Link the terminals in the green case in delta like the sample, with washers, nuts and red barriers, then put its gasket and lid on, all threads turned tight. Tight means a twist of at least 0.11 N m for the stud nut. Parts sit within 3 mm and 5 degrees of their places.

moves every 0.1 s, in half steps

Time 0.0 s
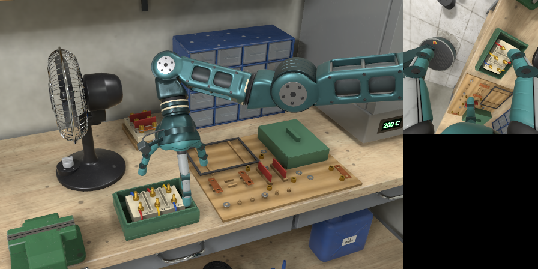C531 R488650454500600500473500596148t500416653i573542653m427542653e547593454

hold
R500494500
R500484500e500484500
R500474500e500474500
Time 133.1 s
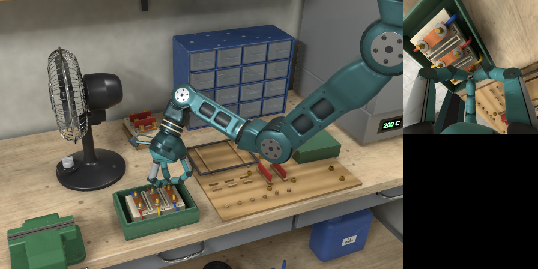C531 R480686493500600500566500575014t500484636i513508636m487507636e547636471

hold
hold
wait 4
R502504502
R502508502
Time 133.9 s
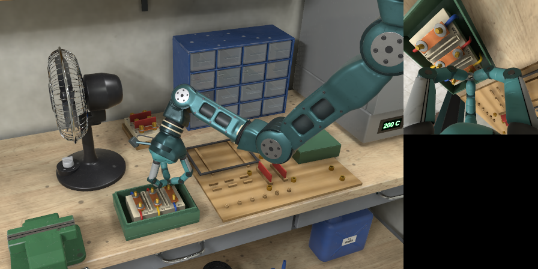C531 R480686493500600500566500575014t500484636i513508636m487507636e547636471

R500510500
R500510500
R500510500
R500510500
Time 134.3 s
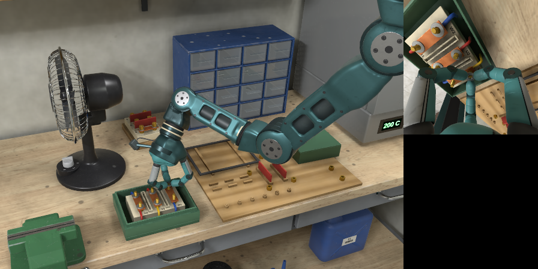C531 R480688493500600500566500575014t500484636i513508636m487507636e547636471

Rt500503499i496496496m504496496
Ri496496496m504496496
Ri496496496m504496496
Ri496496496m504496496
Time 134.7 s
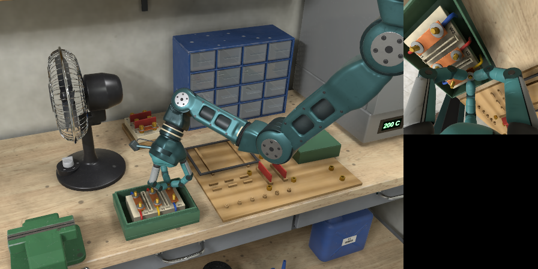C531 R480689493500600500566500575014t500484637i513508636m487507636e547636471

Rt500503498i496496497m504496497
R500504500i496496497m504496497
R500508500i496496497m504496497
R500510500i496496497m504496497
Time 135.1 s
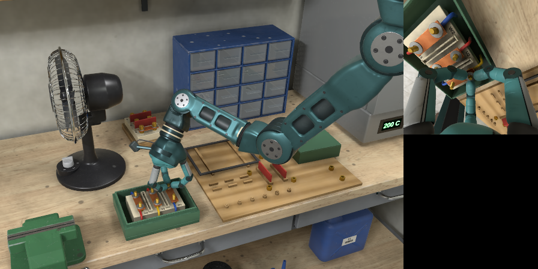C531 R480690493500600500566500575014t500484637i513508636m487507636e547636471

R500510500i496496497m504496497
Ri496496497m504496497
Ri496496497m504496497
R500500500i496496497m504496497
Ri496496497m504496497
Ri497497498m503497498
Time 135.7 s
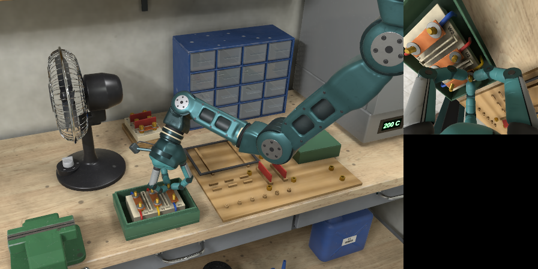C531 R480691493500600500566500575014t500484637i513508636m487507636e547636471

Rt500501499i499499499m501499499
Rt500499500i501500500m499500500
Rt500498500i501501500m499501500
Rt500497500i502501500m498501500
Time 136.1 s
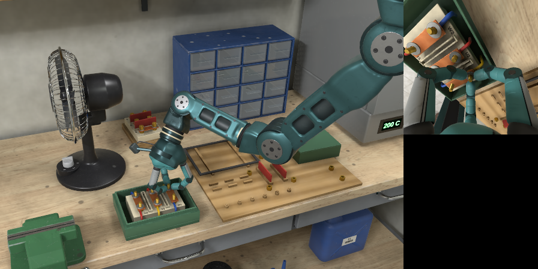C531 R480691493500600500566500575016t500483637i514508636m486508636e547636471

Rt500494500i506503500m494503500
hold
Ri504502501
Ri502501501m498501501
hold
